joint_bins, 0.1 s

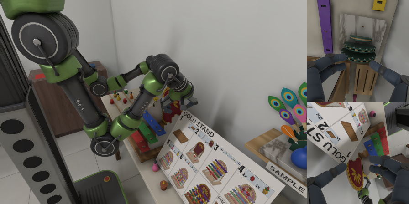R joints 21 8 140 15 -105 -162, 462 -295 289, 13 32 -94, -92 39 0, 46, tips 0 -32 129, 12 31 130, -12 31 130. L joints -15 19 97 -10 -79 -166, 614 90 149, -3 1 -100, 100 0 -3, 49, tips 0 33 130, 12 -32 131, -12 -32 132. Torso joints 637. Base. Camera 110 -749 666, 40 76 -51, 88 -47 -1

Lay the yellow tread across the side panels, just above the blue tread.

128 128 128 128 128 128 95 128 128 128 128 128 128 128 128 128 128 128 128 128 128 128 98 128 128 128 128 128 128 128 128 128 128 126 142 128
